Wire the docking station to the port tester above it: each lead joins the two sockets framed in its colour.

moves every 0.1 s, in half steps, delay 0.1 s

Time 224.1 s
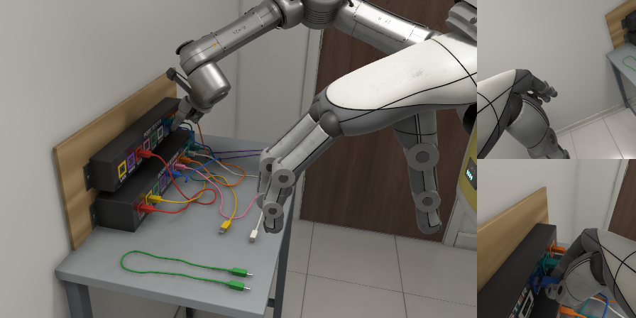C527 R463611512445582518527497596003t516537634i517564635m507549567r488547560e550529512 L524548322500600500600500491104t509510633i525388635m506387635r489387631e609531266

Rt503525491i505476490
R499500503500500500500t503527489i505474488
R499500503t503527489
Rt504531486i506470485
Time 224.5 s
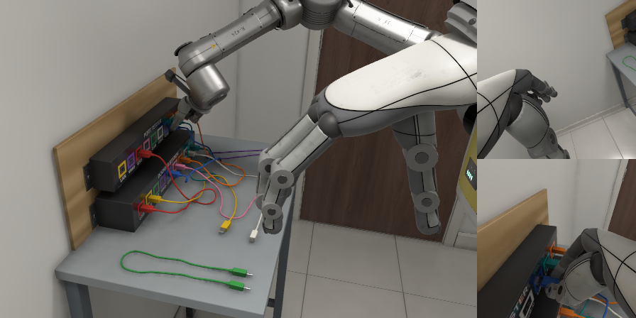C527 R462611512446582519527496596002t516537634i517563635m507549567r488547560e549529510 L524548322500600500600500491104t509510633i525388635m506387635r489387631e609531266

Rt505538481i508463479
R499500503498500501500t505539480i508462478
R497500506490500503500t505539480
R495500507484500504500t505539480
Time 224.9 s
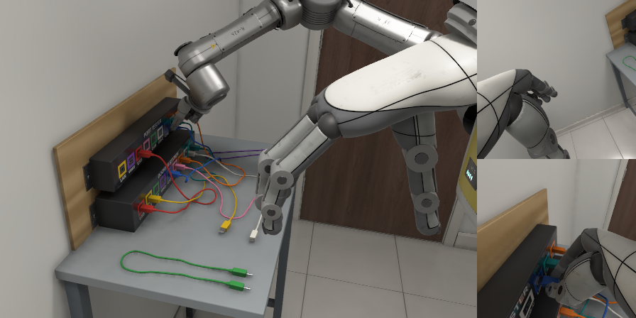C527 R462611512445582518527497596002t517538634i517563635m507549567r488547560e549529510 L524548322500600500600500491104t509510633i525388635m506387635r489387631e609531266

R494500506498500501500t505538481
R494500501512500498500t505538480
R491502501509500499500t505539480
R490502503498500501500t505538480
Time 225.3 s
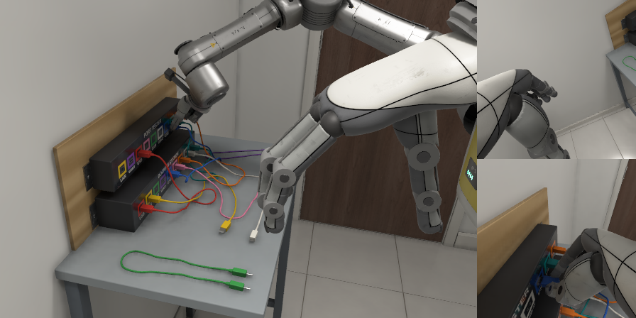C527 R462610512446582518527496596001t517538634i517564635m507549567r488547560e549530511 L524548322500600500600500491104t509510633i525388635m506387635r489387631e609531266

R491502508494498501500t505538481
R490502506t504538481
R487506505t504538481
R487508505t504538481
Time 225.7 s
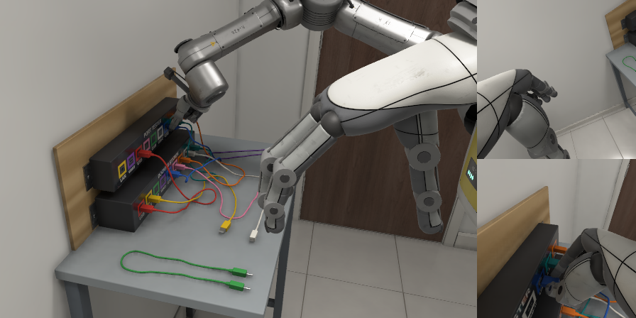C527 R461611512445582516527499596001t517538634i517563635m507549567r488547560e550530511 L524548322500600500600500491104t509510633i525388635m506387635r489387631e609531266

R492504507t504538481
R491500508499500503500t505539479
R488500507t505539479
R485502506t505539479
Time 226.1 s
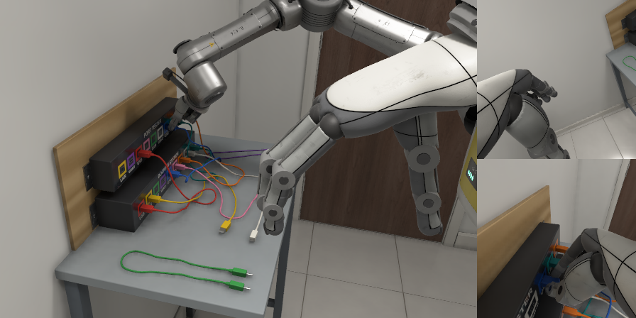C527 R461611512445582516527499596001t517538634i517563635m507549567r488547560e549531511 L524548322500600500600500491104t509510633i525388635m506387635r489387631e609531266

Rt505539480i508462479
Rt505539480
Rt505539480
Rt505539480
R488502507t505539480
R499500503t505539479
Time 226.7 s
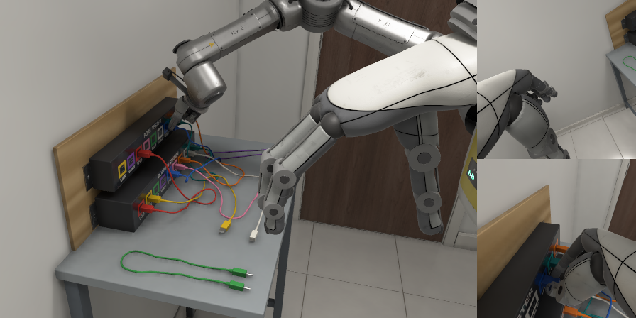C527 R461611512445582516527499596001t517539634i517564635m507549567r488547560e549531511 L524548322500600500600500491104t509510633i525388635m506387635r489387631e608531266

R510500501t505539479e503488498
R512500500500500500500t505539479i508462478
Rt505539479
Rt505539479
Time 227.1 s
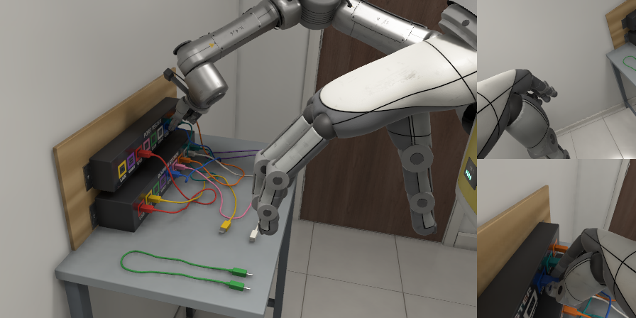C527 R461611512445582516527499596001t517539633i517564635m507549567r488547560e549529511 L523548322500600500600500491104t509510633i525388635m506387635r489387631e609531266

Rt505539479
Rt503530486i505470485
R503498501t501511497i502489497
R501498502t500499500i499500500
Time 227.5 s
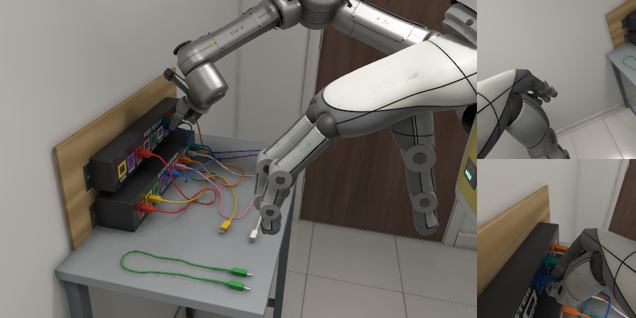C527 R461611512445582516527499596002t517538634i518564635m507549567r488547560e550529511 L524548322500600500600500491104t509510633i525388635m506387635r489387631e609531266

R506494499i499501500
R514488497t500501499i499499499
R521478497
R526472497501502502500t500500499i500500499
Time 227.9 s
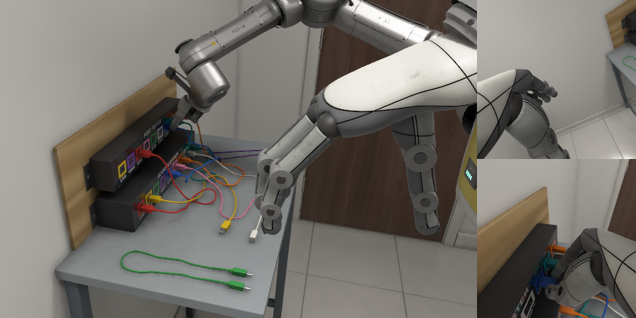C527 R463610512445582516527499596004t516537634i517565635m507549567r488547560e550528511 L524548322500600500600500491104t509510633i525388635m506387635r489387631e609531266

R531472498501510502500t499494500i500506500m500500502r500499502
R533478502499518503500t498491501i499509501m500499505r500499505
R533488506499528503500m500497506r500499505
R535496510499534503500m500499507r501499506
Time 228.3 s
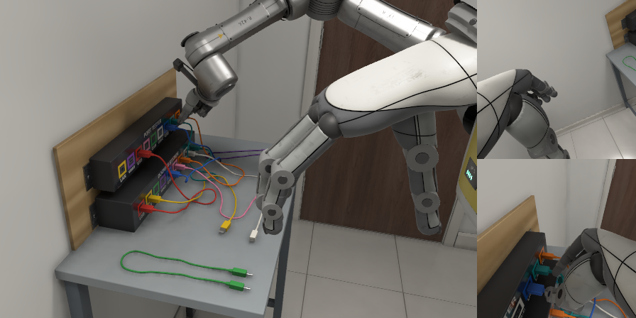C527 R469605512445581521535500594012t515531634i517571635m507548571r488546563e553524512 L524548322500600500600500491104t509510633i525388635m506387635r489387631e609531266

R534500511499538503500r501499505
R535502512499540503500t500499500m499501504r500498505
R535502512498540501500
R535504512498540501500m500500502r500499502
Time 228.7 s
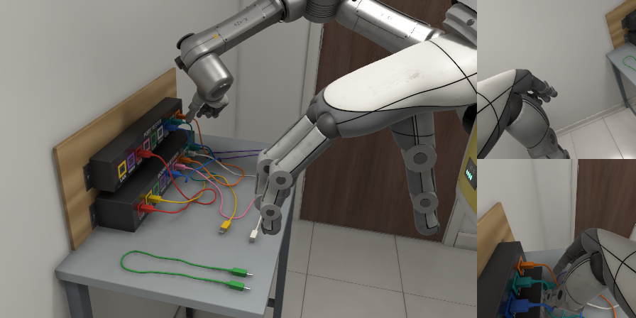C527 R476605514451580535559501581015t515529634i516574636m507547577r489544570e551525510 L524548322500600500600500491104t509510633i525388635m506387635r489387631e609531266

R535504512499540503500m500500502
R533506513499540503500m500500502
R533506513499540503500m500500502
R534508515498540504500
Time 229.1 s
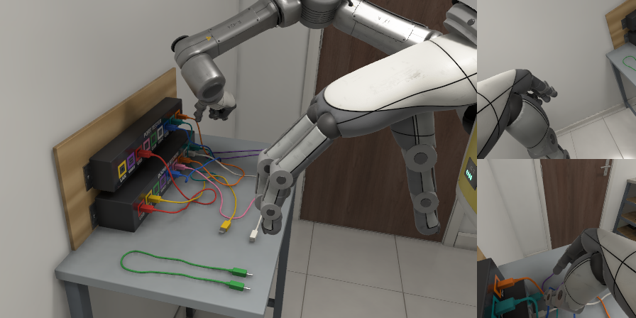C527 R483606517461579547579503561016t515528634i516574636m507547579r489544571e549528510 L524548322500600500600500491104t509510633i525388635m506387635r489387631e609531266

R534508515498540504500
R534508515498540504500
R533508513498540501500
R531508514498540501500
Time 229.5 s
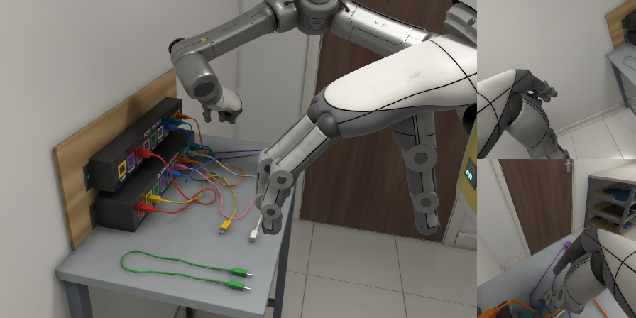C527 R490608520473579555593506536016t515528634i516574636m507547580r489544571e548532511 L524548322500600500600500491104t509510633i525388635m506387635r489387631e609531266

R530510515497538502500
R528510516497538502500
R531508517497540502500
R530510515497540502500
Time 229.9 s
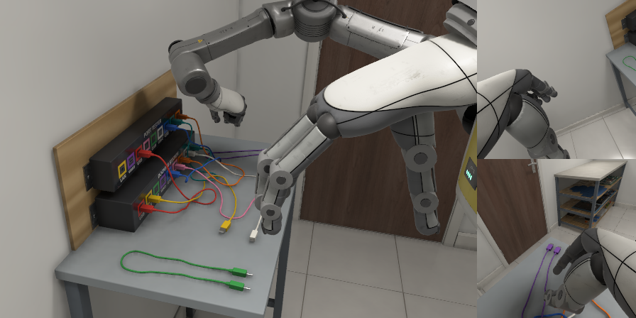C527 R496610522489580559599507509016t515528634i516574636m507547580r489544571e548537514 L524548322500600500600500491104t509510633i525388635m506387635r489387631e609531266

R528510516496538500500
R529512518497538499500
R529510518498540501500
R529512518497540502500
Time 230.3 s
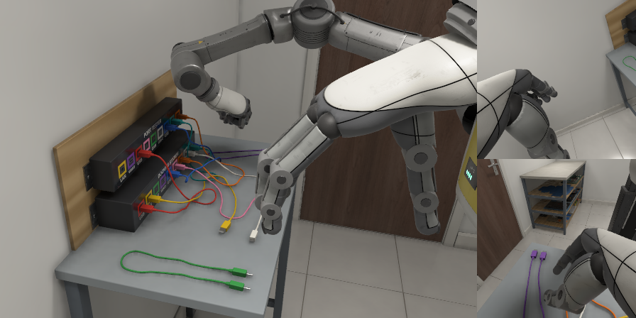C527 R502612526505581558598508480016t515528634i516574636m507547580r489544571e549542518 L524548322500600500600500491104t509510633i525388635m506387635r489387631e609531266

R531512517496540500500e506522519
R529512518496540500500
R528512516497538502500
R529512518497538502500
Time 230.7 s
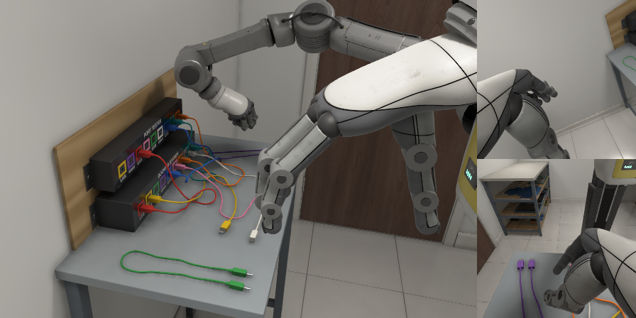C527 R508615528520583552588508453016t515528634i516574636m507547580r489544571e551546523 L524548322500600500600500491104t509510633i525388635m506387635r489387631e609531266

R532512519497540502500
R532514519496540500500
R529514518496540500500
R529514518497540499500
